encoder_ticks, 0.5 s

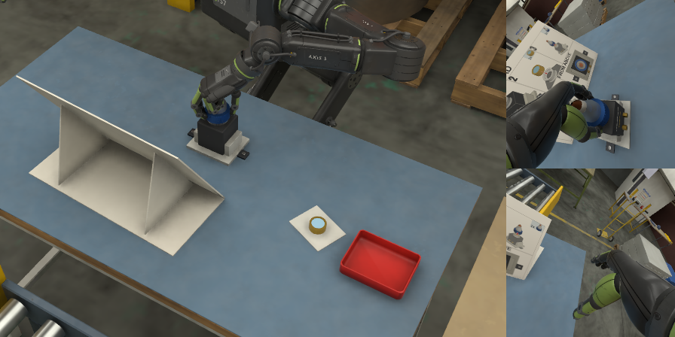R joints 120 28 -78 66 -99 95 -144, 581 -178 1192, 0 0 -100, 100 0 0, 96, tips 15 -12 123, 21 106 124, 4 106 125, -13 107 122, -28 104 102. L joints 138 76 -123 126 101 -59 8, 393 245 975, 0 0 -100, -76 64 0, 50, tips 15 -14 124, 24 -80 125, 6 -77 125, -10 -43 56, -22 -42 51. Torso joints 319. Base. Camera 1202 1122 2069, -50 -46 -73, -70 71 2
3408,2368,1157,2794,917,3125,414,96,15,-12,123,21,106,124,4,106,125,-13,107,122,-28,104,102,3621,2916,648,3482,3203,1381,2144,50,15,-14,124,24,-80,125,6,-77,125,-10,-43,56,-22,-42,51,319,0,0,2048

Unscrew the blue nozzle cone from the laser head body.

3407,2369,1157,2794,917,3124,414,96,15,-12,123,21,106,124,4,106,125,-13,107,122,-28,104,102,3581,2792,721,3616,2911,1116,3004,35,19,-40,119,23,-67,123,6,-64,121,-11,-43,55,-22,-42,51,320,0,0,2048
